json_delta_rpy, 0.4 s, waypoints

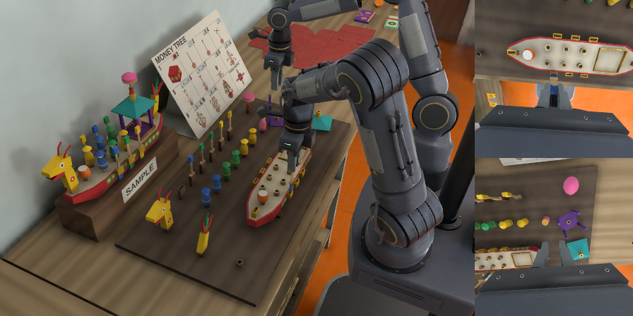R 526 -240 976, 0 0 -100, 0 -100 0, 22. L 353 58 946, -1 0 -100, 0 -100 0, 13. Base. Camera 81 943 1746, 33 -68 -65, -90 -44 0

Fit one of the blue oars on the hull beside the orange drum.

{"right": {"position": {"x": -0.4, "y": 0.1, "z": 0.2}}, "left": {"position": {"x": 1.0, "y": 0.1, "z": -3.5}, "rotation": {"roll": 0.0, "pitch": 0.1, "yaw": -0.2}, "grip": 0.09}, "base": {"forward": 0.3, "left": 0.1, "turn_left": 0.0}}
